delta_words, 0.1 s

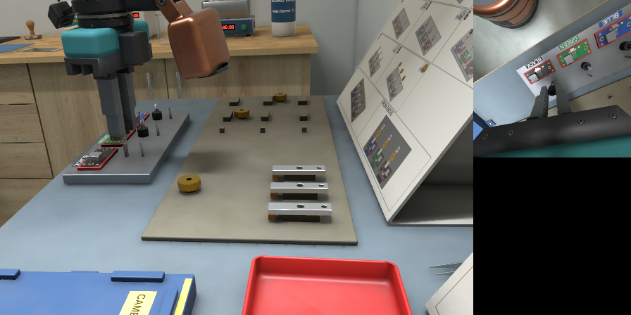R -155 171 540, 0 100 0, 35 0 94, 15. Camera 230, -2 38 92, 100 5 0

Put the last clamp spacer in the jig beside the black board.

R down 3 tipaway 0 close 4
